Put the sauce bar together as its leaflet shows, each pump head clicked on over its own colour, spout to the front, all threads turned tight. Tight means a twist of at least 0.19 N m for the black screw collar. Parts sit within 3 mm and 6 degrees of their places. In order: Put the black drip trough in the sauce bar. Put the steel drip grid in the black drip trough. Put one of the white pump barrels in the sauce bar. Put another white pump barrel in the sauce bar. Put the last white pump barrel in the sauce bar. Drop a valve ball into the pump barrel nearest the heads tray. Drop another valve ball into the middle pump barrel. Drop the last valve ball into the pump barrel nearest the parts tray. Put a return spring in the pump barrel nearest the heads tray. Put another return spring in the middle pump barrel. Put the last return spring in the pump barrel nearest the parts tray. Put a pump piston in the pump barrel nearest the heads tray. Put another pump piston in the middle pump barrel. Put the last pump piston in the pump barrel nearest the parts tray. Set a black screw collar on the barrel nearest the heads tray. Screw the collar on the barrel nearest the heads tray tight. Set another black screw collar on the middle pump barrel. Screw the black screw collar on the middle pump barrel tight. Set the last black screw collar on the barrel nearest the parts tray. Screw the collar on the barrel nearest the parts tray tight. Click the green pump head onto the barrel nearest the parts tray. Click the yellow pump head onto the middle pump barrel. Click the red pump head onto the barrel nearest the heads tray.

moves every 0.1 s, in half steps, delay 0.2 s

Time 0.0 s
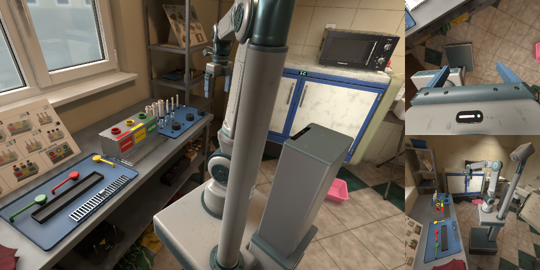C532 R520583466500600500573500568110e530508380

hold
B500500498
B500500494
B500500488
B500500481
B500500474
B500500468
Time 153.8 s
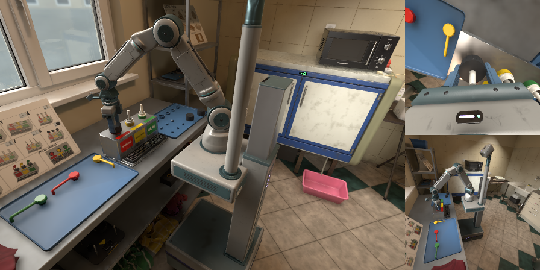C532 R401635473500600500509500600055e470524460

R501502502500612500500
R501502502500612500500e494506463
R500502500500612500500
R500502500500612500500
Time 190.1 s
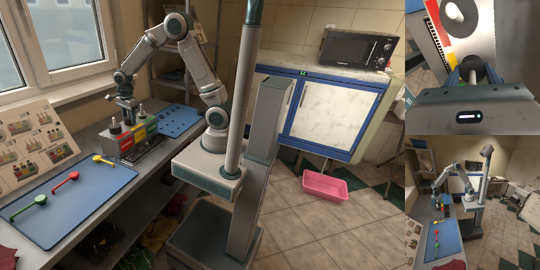C532 R412636494500600501431500573055e477521476

R500502500498612501500
R500502500498610501500
R500502500498610501500e490502471
R500502500498612501500
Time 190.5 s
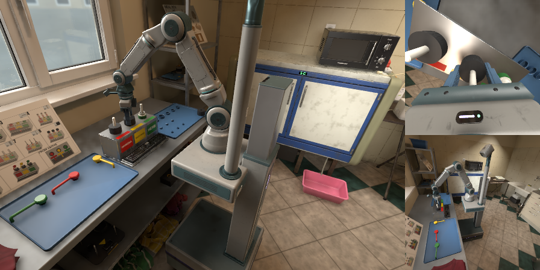C532 R412636494500600500508499600055e475521470

R500502500500612500500
R500502500500612500500
R500502500500612500500
R500502500500612500500
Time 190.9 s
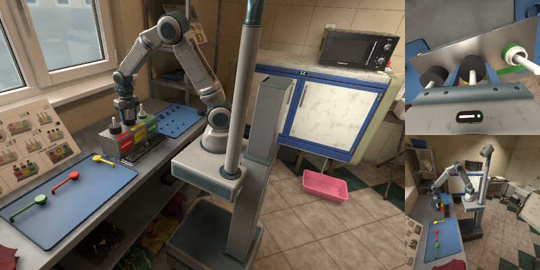C532 R412636494500600500579500561055e473522464

R501502502500612500500
R501502502500612500500
R501502502500612500500
R501502502500612500500
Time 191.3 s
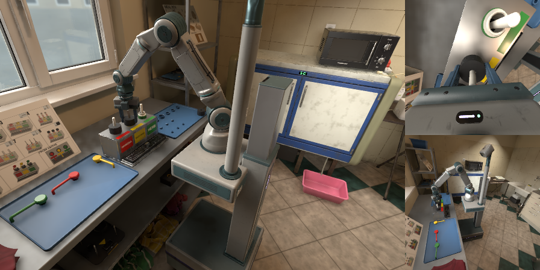C532 R412636494500600500600500492055e471522460

R501502502500612500500e486514461
R501502502500612500500
R501502502500610500500
R501502502502612499500
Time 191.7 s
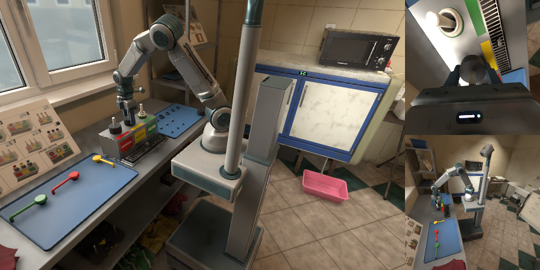C532 R412636494500600500561500421055e469525453

R501502502502606499500
R500502500502580499500
R500502500502550499500
R501502502502524499500
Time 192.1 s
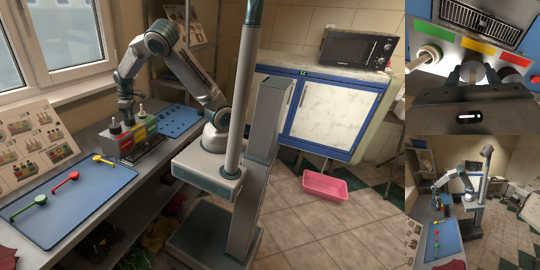C532 R412636494499600500484500401055e466528445

R498502501500514500500
hold
hold
R500502500500508500511
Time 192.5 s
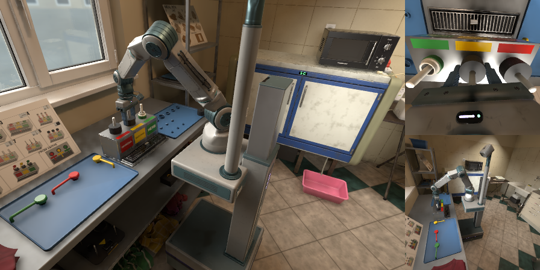C532 R412636494500600500465500406055e465529443

hold
hold
hold
R500488500
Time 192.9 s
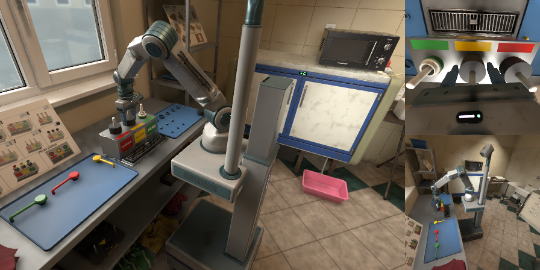C532 R412636494500600500463500407066e465529442

R501464502
R503434505500498500500
R508410509500494500500
R516402516500488500500
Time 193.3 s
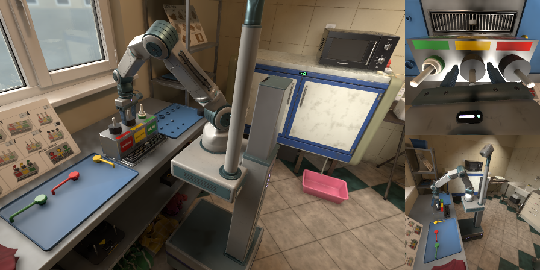C532 R412633494500600500462500408066e466528442

R521406524500482500500
R533424538500470500500
R549448554501454497500
R562476566501442497500
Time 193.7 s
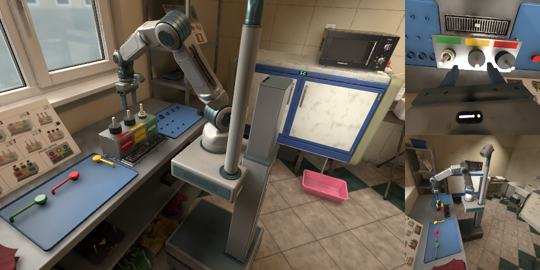C532 R416611499499600500473500404066e480519447

R568498575500436500500
R569516576500436500500
R568530575500436500500
R567538573500438500500
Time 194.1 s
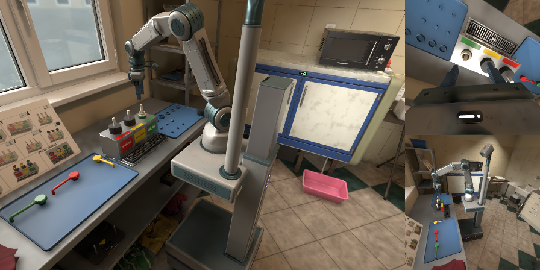C532 R429607513499600500516500401066e488514457

R567540573500438500500
R567540573500438500500
R565542574502438499500
R565542574502436499500
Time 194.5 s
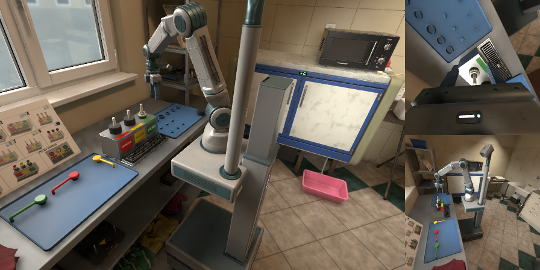C532 R444615529499600500559500419066e488514467

R567542573500436500500
R567540573500438500500
R567540573500438500500
R566540571500438500500
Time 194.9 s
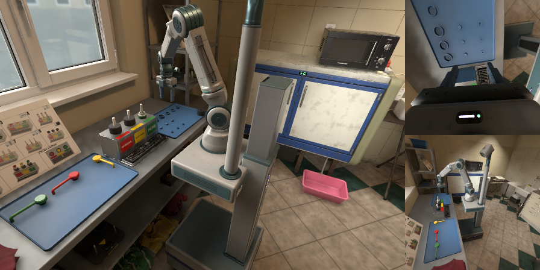C532 R458624544500600500589500454066e486517479

R567542573500438500500
R567540573500438500500
R567540573501436502500e507526570
R567540573503436501500e512528571
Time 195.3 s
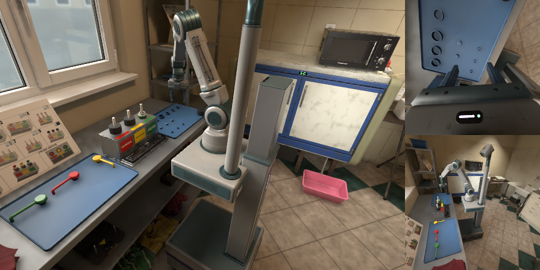C532 R473633560500600499600500499066e486522494

R566542571502438499500
R567542573500438500500
R567542573500438500500
R567540573501438502500
